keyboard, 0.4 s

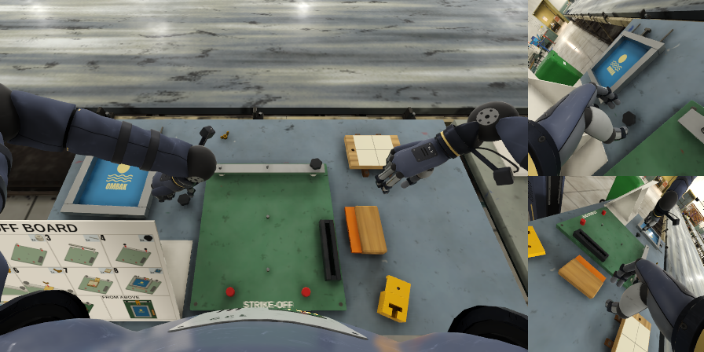R 320 561 298, 0 100 0, -99 0 -14, 35, tips 15 22 124, 24 72 125, 6 72 125, -10 40 66, -21 39 59. L -230 632 317, 0 100 0, 98 0 -21, 46, tips 15 -16 125, 24 -77 125, 6 -77 126, -10 -40 66, -21 -39 60. Base. Head 2 60. Camera 704, 0 87 50, 100 0 0

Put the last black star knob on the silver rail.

L> a1 f6 x1
